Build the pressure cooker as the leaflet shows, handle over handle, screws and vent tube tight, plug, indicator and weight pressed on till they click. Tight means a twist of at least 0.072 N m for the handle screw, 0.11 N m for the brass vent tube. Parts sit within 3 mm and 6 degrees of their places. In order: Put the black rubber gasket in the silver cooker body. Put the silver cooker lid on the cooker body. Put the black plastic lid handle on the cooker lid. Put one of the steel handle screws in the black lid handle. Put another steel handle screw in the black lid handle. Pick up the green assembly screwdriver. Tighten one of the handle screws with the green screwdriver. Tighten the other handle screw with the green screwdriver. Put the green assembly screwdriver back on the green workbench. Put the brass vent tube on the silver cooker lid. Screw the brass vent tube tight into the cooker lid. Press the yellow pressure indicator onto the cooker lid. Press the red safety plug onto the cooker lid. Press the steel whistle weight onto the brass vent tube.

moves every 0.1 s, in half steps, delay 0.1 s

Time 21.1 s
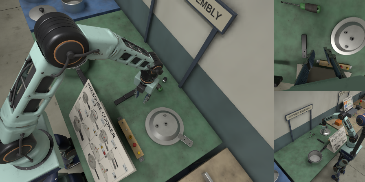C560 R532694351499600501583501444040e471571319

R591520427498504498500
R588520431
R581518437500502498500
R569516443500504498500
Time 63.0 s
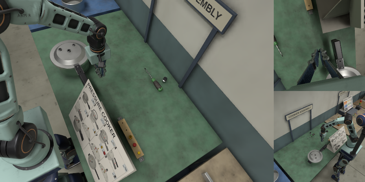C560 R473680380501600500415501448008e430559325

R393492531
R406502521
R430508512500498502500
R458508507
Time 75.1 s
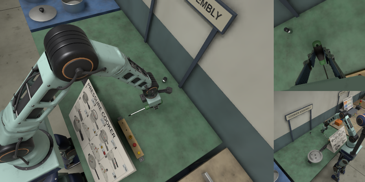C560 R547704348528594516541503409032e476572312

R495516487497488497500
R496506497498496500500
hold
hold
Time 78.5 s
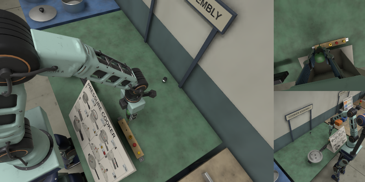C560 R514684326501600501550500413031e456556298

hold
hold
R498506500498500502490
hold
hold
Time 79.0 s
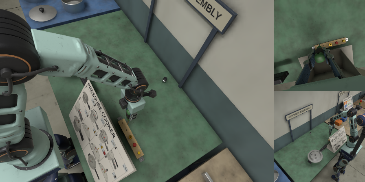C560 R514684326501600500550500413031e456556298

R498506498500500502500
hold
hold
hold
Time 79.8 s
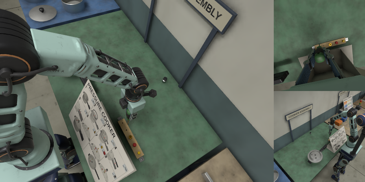C560 R515683326501600500550500413030e455556298

R484452527500468502500
R478450544500452500500
R471448559500434500500
R462452565500422500500
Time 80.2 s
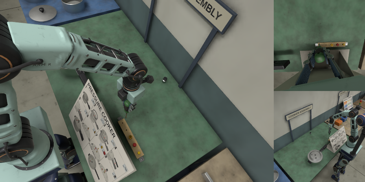C560 R510673333500600500572500431030e450553296

R459458567500416500500
R458464565500416502500
R456466562502418502500
R454468562502416500500
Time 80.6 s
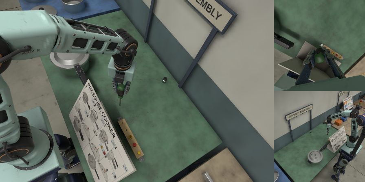C560 R501664348500600499599500487030e445552297

R452468561502414500500
R449468559502416502500
R447468558502416502500
R445468556502416500500
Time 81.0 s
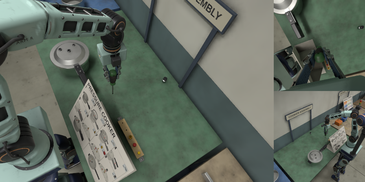C560 R491657361500600500587501550030e443551298

R446468552502416500500
R444466552502414500500
R443468549500418500500
R439468548500416500500
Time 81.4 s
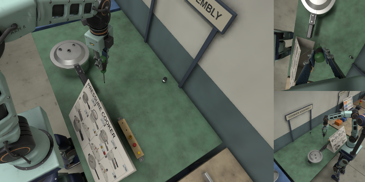C560 R479649372500600500540500592030e441551299

R437470546502416502500
R436472542502416502500
R434478539502416500500
R432484539502416500500
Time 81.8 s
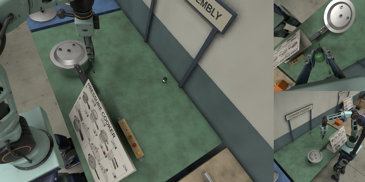C560 R466644381500600500485500599030e440552301

R431498538500416500500
R431510537500418500500
R434518531502424502500
R441518526502432502500e502506521
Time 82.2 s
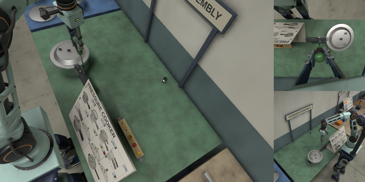C560 R450643391501600499424501565030e441553306

R455514517502450502500
R471508512502468500500
R487504503500484500500
hold
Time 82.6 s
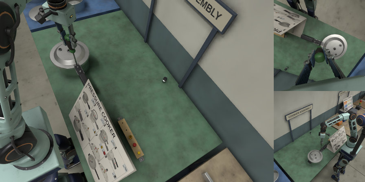C560 R441646394500600500407500536030e442554309

hold
hold
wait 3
R504506501
R508510502
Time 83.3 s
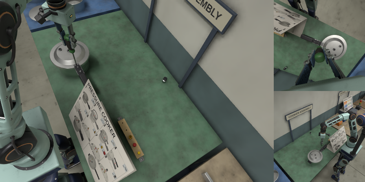C560 R441646394500600500407500535030e442554310

R506510501
R502506500
hold
R500502500
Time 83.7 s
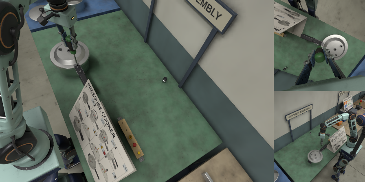C560 R442648394500600499407500536030e443555311

hold
hold
R501498496502506500500
R500500500500532500500
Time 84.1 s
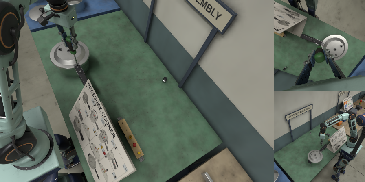C560 R442648394500600500407500536030e443555311

R498502500500560500500
R497504503498572500500
R500502500500574500500
R502502500500574500500
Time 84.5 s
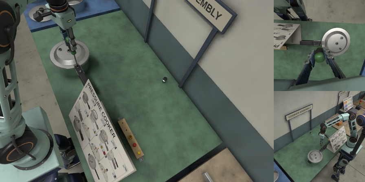C560 R442649394500600500431500573030e441554311

R502502500500574500500
R501502504498574500500
R498502502500576498500
R500502502500574498500
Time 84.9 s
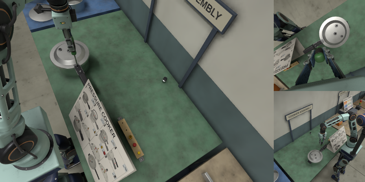C560 R442649395500600499481501598030e439554311

R502502502500574500500
R502502502500574500500
R504502503500570500500
R500502502500542498500
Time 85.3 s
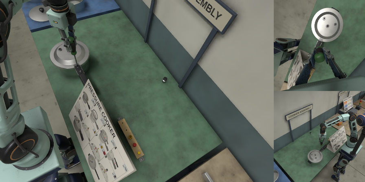C560 R442649395500600499537501593030e437554312

R499502504500516498500
R500502502
hold
R502502500502504500500
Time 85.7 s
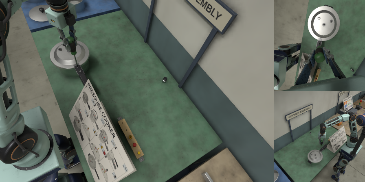C560 R442649395500600499549501587030e437554313

R502502498502530500500
R503502496502558500500
R498502500500570498500
R498502502498574498500
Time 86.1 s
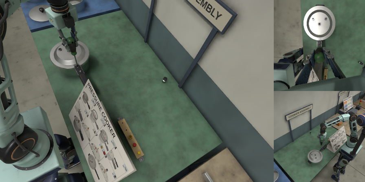C560 R442649395499600500573500569030e436554312

R500502500500574500500
R502502500500574500500
R502502500500574500500
R502502500500574500500
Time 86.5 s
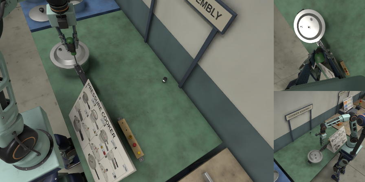C560 R442649395500600500598500519030e434553312

R502502500500576500500
R502502500500576500500
R502502500500574500500
R500502500500570498500
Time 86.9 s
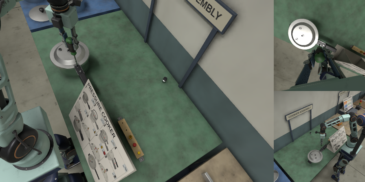C560 R443649395500600500593500463030e433553312

R498502500500544498500
R500502502
hold
hold
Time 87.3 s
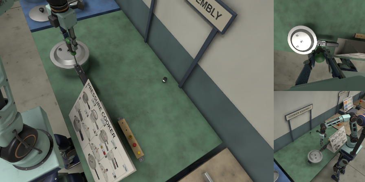C560 R442649395500600499580500440030e432553312

R502502498502520500500
R503502496502556500500
R502502498500580500500
R498502502498590498500
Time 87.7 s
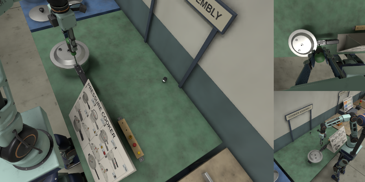C560 R443649394499600500560501420030e432553312

R498502498500588498500
R498502498500588498500
R502502498500592500500
R500500498500592500500
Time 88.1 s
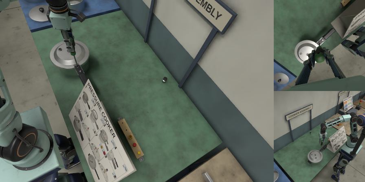C560 R442649394500600500497500400030e430553312

R502502498500590500500
R498502498500588498500
R502502502498570500500
R502502502498534500500
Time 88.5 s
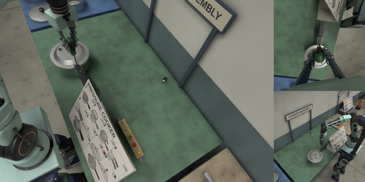C560 R442649394500600500436500423030e429553312

hold
R500502500500500498500
hold
R500502500
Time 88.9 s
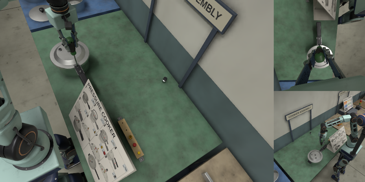C560 R442649394499600500429499429030e428553312

R500498500
R498492500
R498488500500474498500
R500492502500428500500
R500498502500398500500
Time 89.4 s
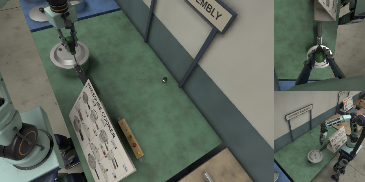C560 R442648394500600500435500424030e428553312

R504500499502388502500
R504498499502386502500
R500500502500388500500
R499500504500388500500
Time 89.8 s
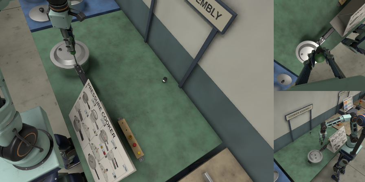C560 R443648394500600500510500401030e430553311

R498500502500384500500
R500500498502388500500
R498500500502386500500
R498498502500388500500
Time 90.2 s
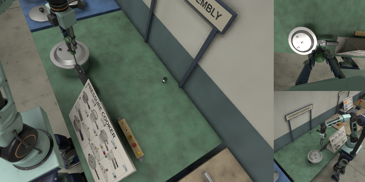C560 R443648394500600500582500443030e432553311

R500500502500388500500
R500500502500386500500
R498500502500386500500
R498500500500386500500
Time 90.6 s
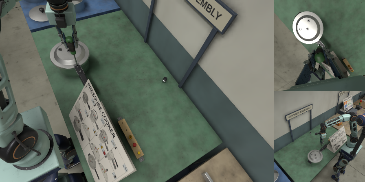C560 R442648395500600500597500525030e434553311

R500500500500388500500
R498498500500388500500
R498498500500388500500
R501500496502388500500
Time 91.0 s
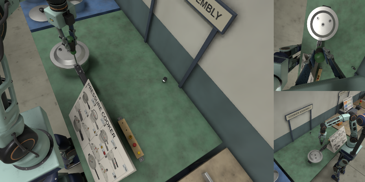C560 R442648395500600500544500590030e437554311

R503500497502386502500
R502498500500388502500
R500500500500388500500
R500504500500412500500
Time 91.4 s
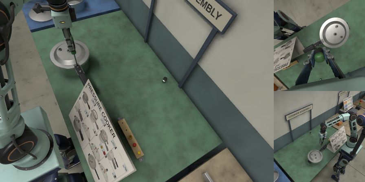C560 R442648394500600500461500592030e440554311

R498508498502458500500
R500508498
R500504498
hold
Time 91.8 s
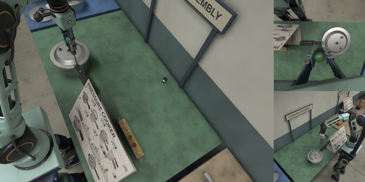C560 R442649394500600500428500569030e441554310

hold
R500500500
R500502500
R500502500500520500500
R500502502498558500500
R500504502498586500500
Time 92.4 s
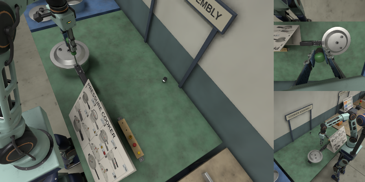C560 R442649394500600500430500571030e441554310

R500504502498594500500
R500502500500594500500
R500502500500594500500
R500502502498596500500
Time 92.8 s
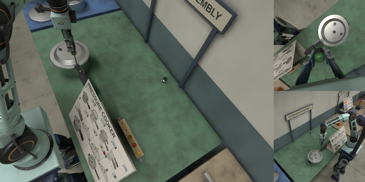C560 R442649394500600500493500600030e438554311

R500502502498596500500
R502504502498594500500
R500502498500592500500
R500502498500594500500
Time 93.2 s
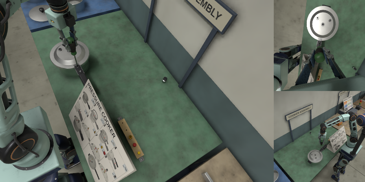C560 R442649395500600500561500579030e436554312

R500502498500596500500
R500502502498594500500
R500502502498596500500
R500502498500594500500
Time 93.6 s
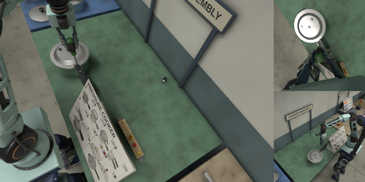C560 R442649395500600500598500520030e434553312

R500502498500594500500
R500502498500594500500
R504502501498594502500
R502502498500594502500
